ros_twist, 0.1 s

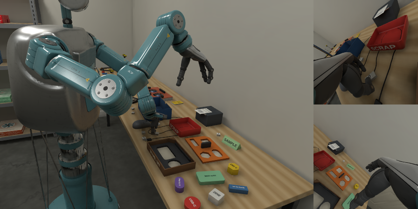R 560 -221 1162, 3 1 -100, 94 34 3, 96, tips 15 -12 123, 21 106 124, 4 106 125. L 437 16 823, 1 4 -100, -26 -97 -4, 12, tips 18 -28 107, 18 -66 108, 6 -43 74. Base. Camera 394 -935 1358, 5 93 -38, 100 -4 3

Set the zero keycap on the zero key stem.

right_twist: {linear: {x: 0.000, y: 0.000, z: 0.000}, angular: {x: 0.00, y: 0.00, z: 0.00}}
right_gripper: {position: 0.096}
right_thumb: {thumb_x: 0.000, thumb_y: 0.000, thumb_z: 0.000}
right_index: {index_x: 0.000, index_y: 0.000, index_z: 0.000}
right_middle: {middle_x: 0.000, middle_y: 0.000, middle_z: 0.000}
left_twist: {linear: {x: -0.004, y: 0.005, z: -0.038}, angular: {x: 0.00, y: 0.00, z: 0.00}}
left_gripper: {position: 0.012}
left_thumb: {thumb_x: 0.000, thumb_y: 0.000, thumb_z: 0.000}
left_index: {index_x: 0.000, index_y: 0.000, index_z: 0.000}
left_middle: {middle_x: 0.000, middle_y: 0.000, middle_z: 0.000}
cmd_vel: {linear: {x: 0.000, y: 0.000}, angular: {z: 0.00}}
